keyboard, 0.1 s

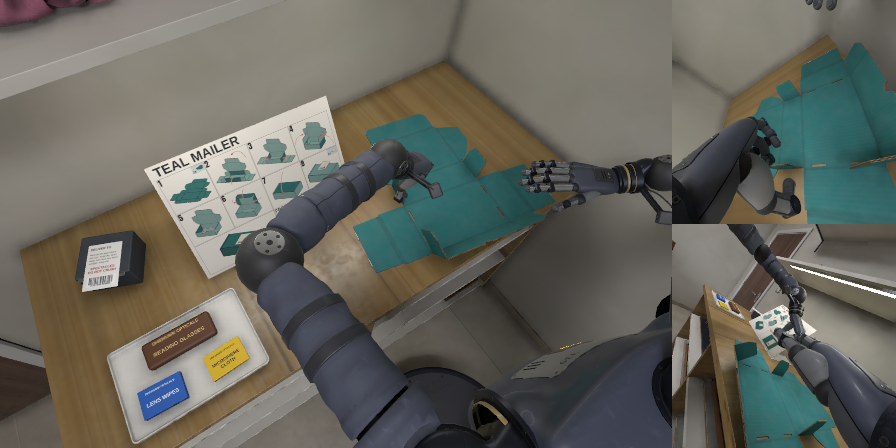R 468 725 474, -56 83 3, -83 -56 4, 31, tips 66 95 80, 24 139 103, 4 143 111, -18 140 102, -40 122 86. L 174 746 528, 0 100 0, -68 0 -73, 30, tips 16 -16 107, 16 -78 107, 6 -43 74, -10 -40 66, -22 -39 59. Base. Camera 870, -1 86 50, 100 1 0

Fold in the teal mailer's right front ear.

R> z10 thumb -24 -30 11 index -1 -7 3 middle 2 -19 -22 ring 3 -29 -23 little 8 -33 -12 L> x1
